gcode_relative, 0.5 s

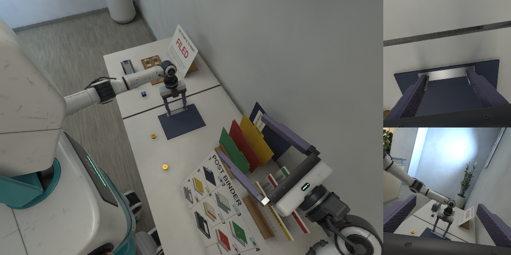R 462 -186 485, 5 100 -7, 98 -3 20, 128. L 573 274 21, -6 -20 -98, 96 -28 0, 84. Base. Camera 233 -268 887, 33 40 -86, 76 -65 -1

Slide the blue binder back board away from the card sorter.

T2 G91 G1 X-1.3 Y6.0 Z-1.0 A0.0 B0.0 C-6.0 S102.4
